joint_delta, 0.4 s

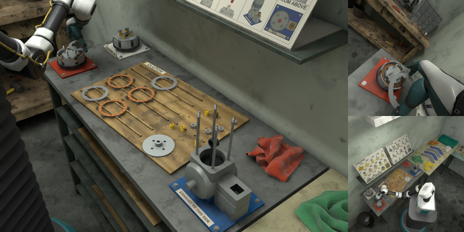R joints 34 -7 80 23 -86 -48, 587 -91 118, 8 2 -100, 59 81 6, 96, tips 15 -20 119, 23 112 122, 4 91 125, -14 124 114, -28 110 99. Torso joints 449. Base. Camera -543 -854 759, 75 24 -61, 30 -95 0

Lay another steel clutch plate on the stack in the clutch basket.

R497503507503497501499t499501500i501504498m500497500r500500500l500502499 B503509559
